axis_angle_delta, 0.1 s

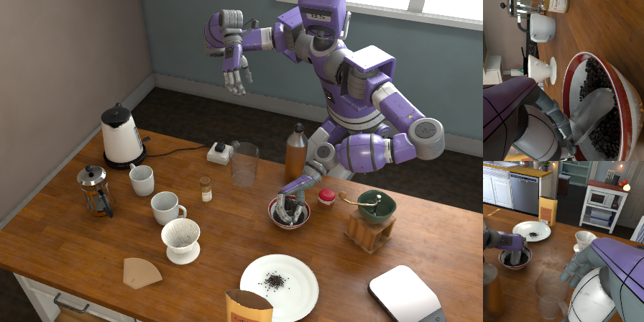R 411 -11 301, -26 34 -91, 79 61 0, 60, tips 15 9 124, 21 84 126, 4 85 126, -12 84 122. L 487 389 67, 41 62 -67, -84 54 -1, 6, tips 15 -36 124, 22 -57 125, 4 -58 126, -12 -52 121. Camera 1068 1094 1121, -37 -64 -67, -86 50 -1

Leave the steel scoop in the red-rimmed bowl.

right position: 0.0 0.0 0.0; rotation: 0.92 0.31 -0.22 0.1; gripper: 6.0; thumb: 0.0 0.0 0.0; index: 0.0 0.0 0.0; middle: 0.0 0.0 0.0; ring: 0.0 -0.1 0.0
left position: -0.3 -0.5 1.5; gripper: 0.9; thumb: 0.0 0.1 0.0; index: 0.0 -0.2 0.0; middle: 0.0 -0.3 0.0; ring: 0.0 -0.3 0.0
